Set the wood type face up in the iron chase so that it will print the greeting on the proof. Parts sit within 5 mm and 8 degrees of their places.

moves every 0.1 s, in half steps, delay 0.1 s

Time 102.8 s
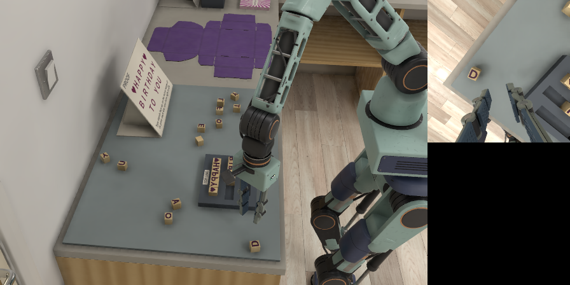C540 R529724445500600500417500556032e562588493

R516522449500408500500
R511514463500432500500
R507508479500458500500
R501504490500480500500
R501502496
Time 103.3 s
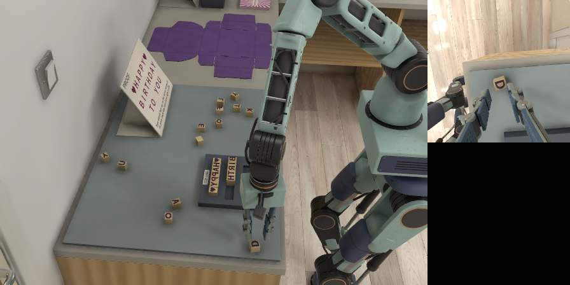C540 R532728433500600501401500487032e555596490

hold
hold
R494504500
R489510500
R492518500
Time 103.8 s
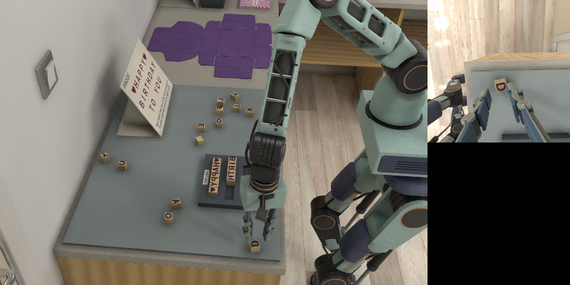C540 R532729433500600501401500484032e555596490

R497520500
R500520500
R500516500
R500508500
hold
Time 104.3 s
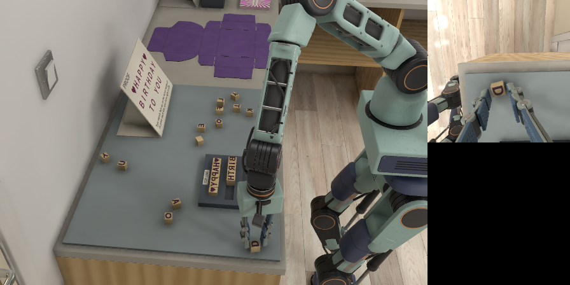C540 R531734433500600501401500485032e553600488

hold
R500500500500500500482
hold
hold
hold
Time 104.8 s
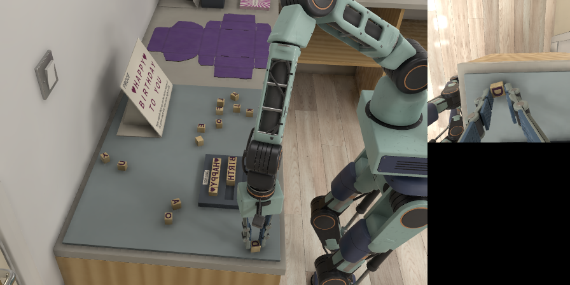C540 R531734433500600501401500485023e553600488

hold
hold
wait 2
R500474500
R500452500499502501500
R499458507500514500500
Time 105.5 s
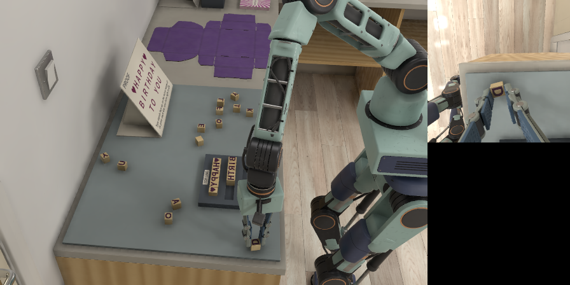C540 R531730433500600500401500485023e553599489

R496480513499532499500e509486514
R492482523499560499500e516480513
R490472535500582500500e528468508
R489468543500596500500
R485474547499602499500
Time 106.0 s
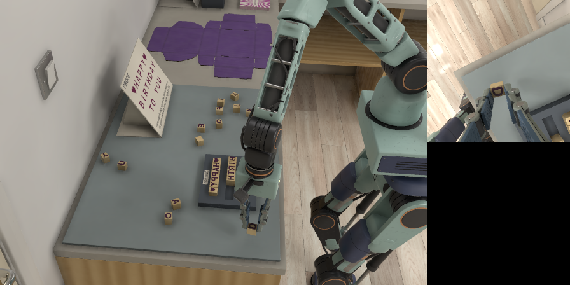C540 R529722439499600500407500537023e559591492

R485486550500602497500
R484494551501604499500
R484498554500604500500
R482500555500604500500
R482500555500602500500
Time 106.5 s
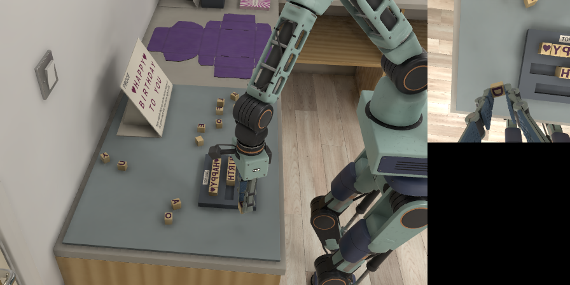C540 R524720453500600499481501598023e566584493

R482500553500600500500
R484502554500604500500
R485504555500604500500
R485510552500604500500e499500499
R486518551500602500500
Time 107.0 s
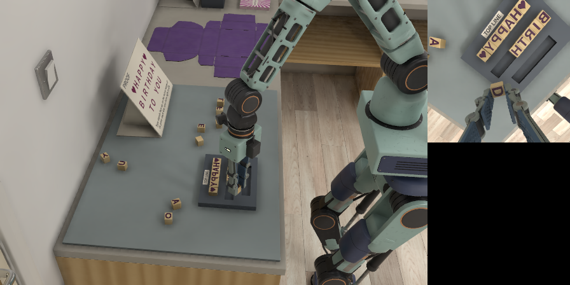C540 R520720468500600499571501570023e569582492

R486520551500600500500
R486518545500592500500
R489514534500568500500
R493510518500540500500
R497508509501520501500
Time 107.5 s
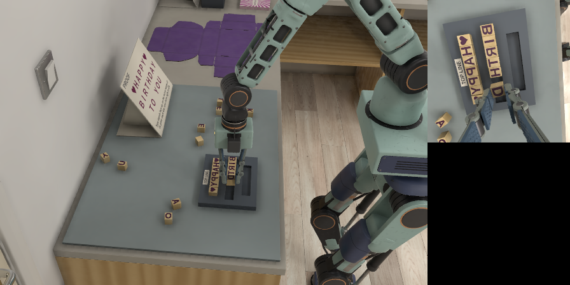C540 R516725480500600499600500497023e567584490

R500508503
R500506500
hold
hold
R500500500499500499500
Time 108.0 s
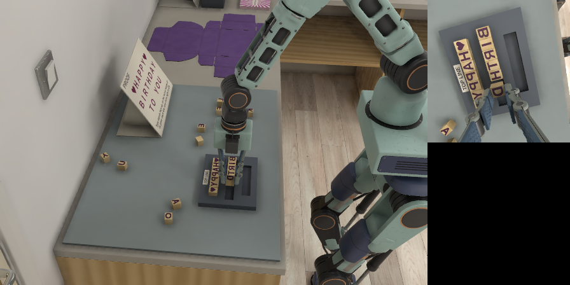C540 R516726480499600499600501492023e566585489

hold
hold
R500510503
R501520504
R501520504
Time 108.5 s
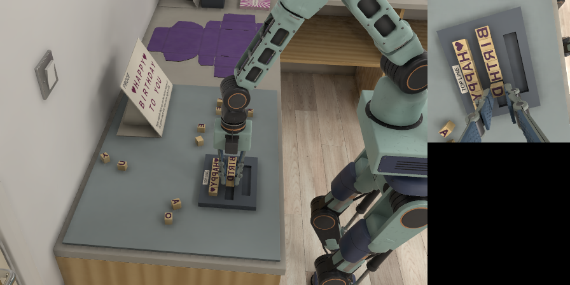C540 R516728481500600499600500492023e565585490

R501516501
R500516503
R500516503
R500508503
hold
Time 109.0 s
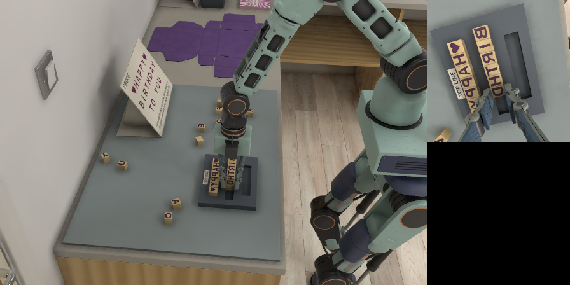C540 R516732481500600499600500492023e562588490

hold
R500502500501500499510
R500502500501500499509
hold
hold
hold
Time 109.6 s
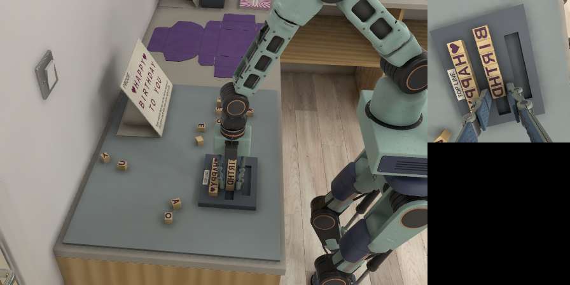C540 R516732481500600499600500492032e562588489

R500500500
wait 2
R500480500
R500462500500498500500
R496466499499488501500
R491482497500472500500
R482486493500444500500
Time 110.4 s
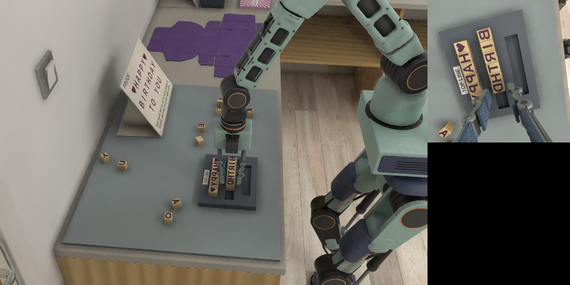C540 R516727481500600499600500495032e565585490

R473482490501418501500
R470482490501406501500
R467486488500402500500
R463492486500400500500e478518537
R460498486500402500500e474524536
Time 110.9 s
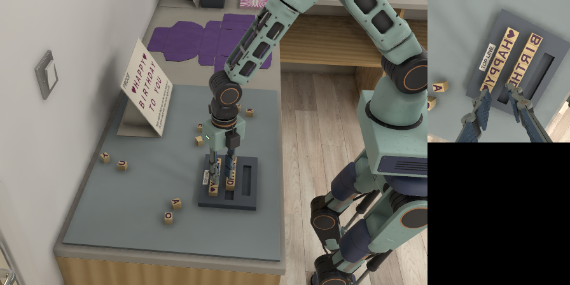C540 R509722478500600499576501565032e563586496

R460502486500400500500e472528531
R462502485501400501500e472528529
R462500485501400501500e473530527
R463502486500400500500e475532526
R463506486500402500500
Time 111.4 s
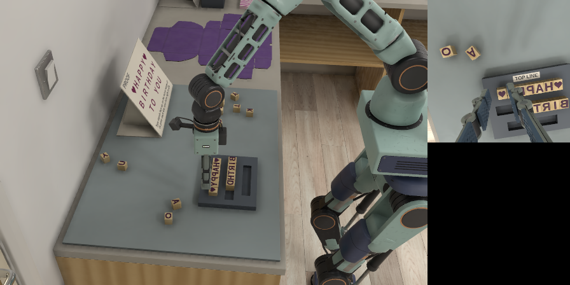C540 R498722474500600500490500600032e556593505

R460508486500400500500
R463510486500402500500
R465514488499402501500
R465516488499400501500
R465516488501400501500
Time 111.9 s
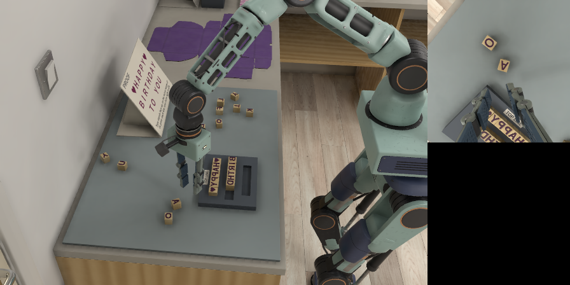C540 R488724471501600500413501550032e548605510

R466516486501402501500
R467514488500410500500
R476510493499434501500e485536510
R487506496499460501500e492520509
R494502497500482503500e497506503
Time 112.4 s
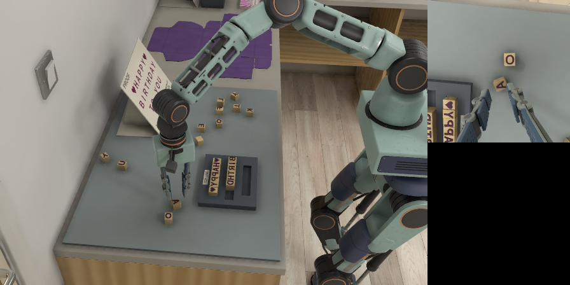C540 R479728467501600500405501469032e542617513

hold
R500500500500500500500
hold
hold
R500516500
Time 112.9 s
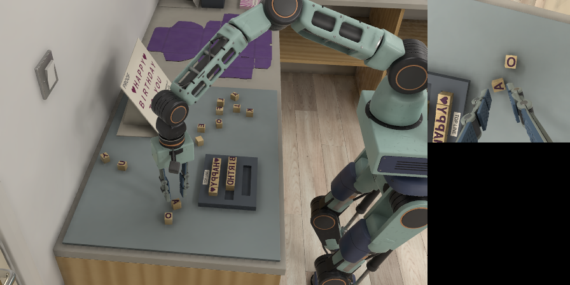C540 R478728467500600500408500461032e541618513

R499528499
R499528499
R501518499
R500508500
R500502500
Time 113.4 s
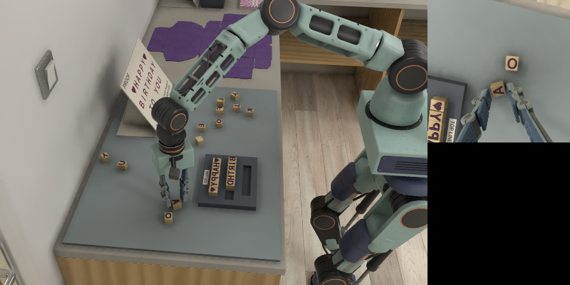C540 R478734467500600500408500461032e540621512

hold
R500500500500500500482
hold
hold
hold
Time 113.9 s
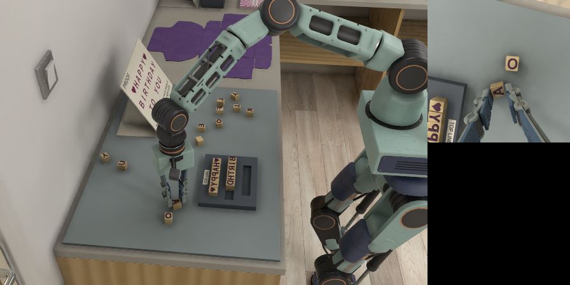C540 R478734467500600500408500461023e540622512

hold
hold
R500474500
R500452500500502500500
R504460501500512500500
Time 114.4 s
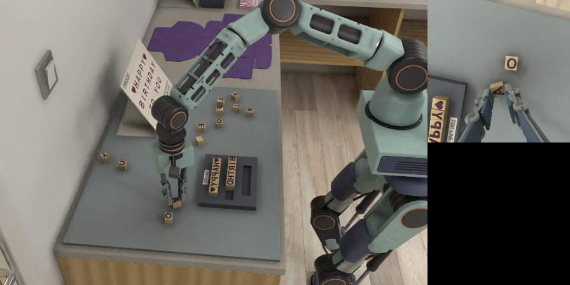C540 R478730467500600500408500461023e541620513

R510484501500528500500
R517486503500556500500
R524478504500582500500
R530476507499594499500
R530476507499598499500e523456491
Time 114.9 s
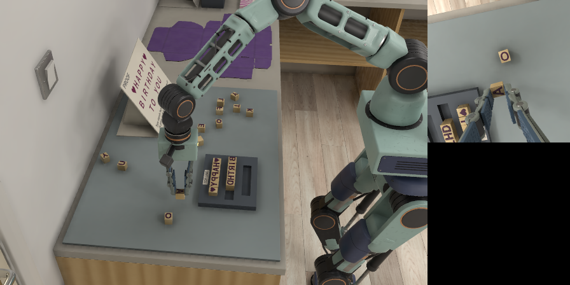C540 R483724468499600500401499511023e545611511

R531480508500600497500e523460488
R535486507500600497500e525458483
R538494507500600500500e527460479
R538498509500600500500
R537500508500598497500
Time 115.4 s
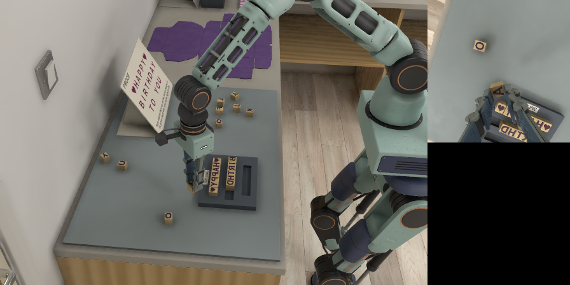C540 R492720470500600500451500587023e552599507

R537500508500600497500
R538500507500600500500
R540502508500600500500
R540506508499600499500
R537508508500600497500
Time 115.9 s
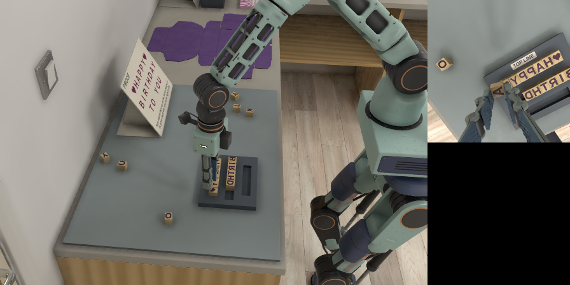C540 R503721472500600499543501590023e559590500

R537510508501600499500
R535514507501598499500
R534514508500596500500
R533514507500588500500
R526510505501566499500e510494484
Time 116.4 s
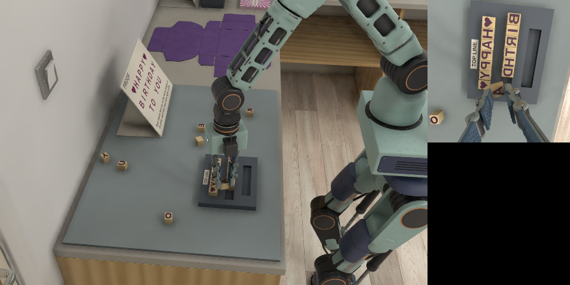C540 R513724475500600499598500519023e565586491

R514506503501540499500e503498494
R506508503500520500500e499500496
R503510500e496504496
hold
hold
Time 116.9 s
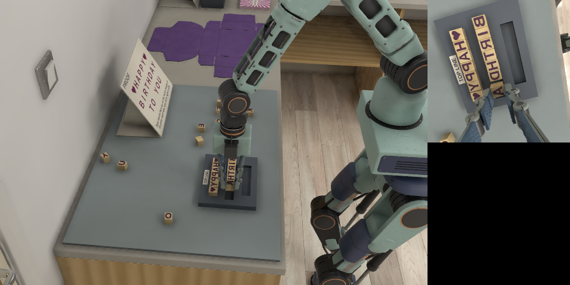C540 R516727475500600499600500491023e565585488

hold
R500510503
R500520506
R500520503
R500516500
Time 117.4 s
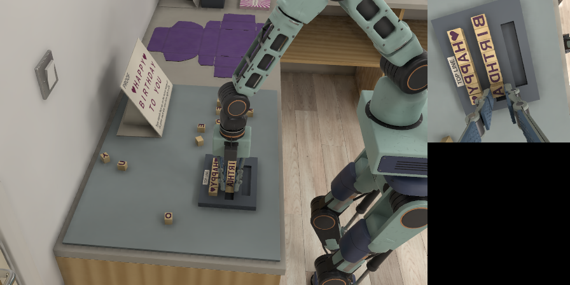C540 R516729476501600499600499491023e564587488

R500516503
R500514503
R500510503
hold
hold
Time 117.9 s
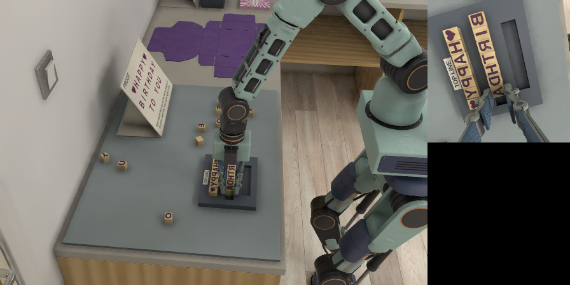C540 R516732476500600499600500492023e562589488

R500502500500500500510
R500502500500500500509
hold
hold
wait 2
R500478500
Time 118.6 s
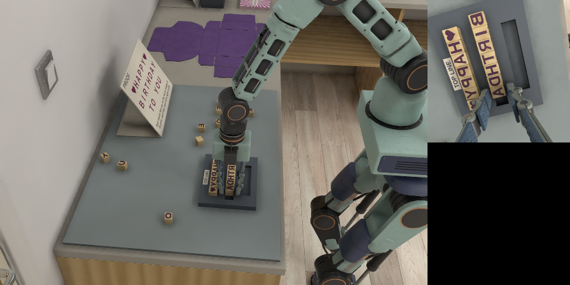C540 R516733476500600499600499491032e562589488

R500460503
R502460516500490500500
R502470533500476500500
R504470565500456500500
R507468596500438500500
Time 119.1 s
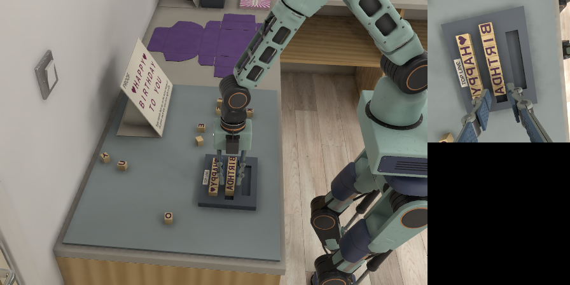C540 R516725480500600499600500500032e566584491

R508478620500426500500
R507492627500424500500
R508500631501422499500
R510500630501422499500
R510500630500422500500
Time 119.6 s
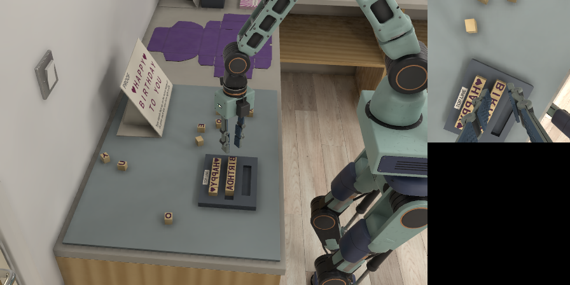C540 R518720511500600499578500563032e570580514

R508502631501422501500
R508502631503422500500e525518592
R508500631503422500500e529522593
R510500633500422500500e531526589
R510502630500422500500e531530583
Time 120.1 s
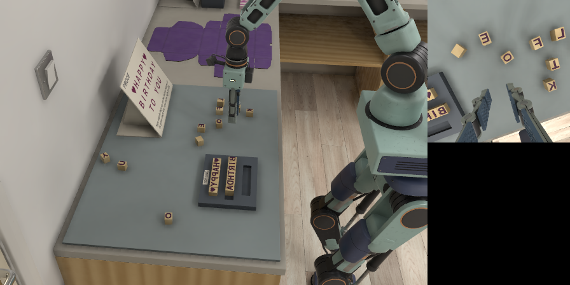C540 R520720547500600500514500599032e577584540

R510508630503422500500e532538582
R510514627503424500500e529546579
R508526620501426501500
R507538610501430501500
R506534579503448500500
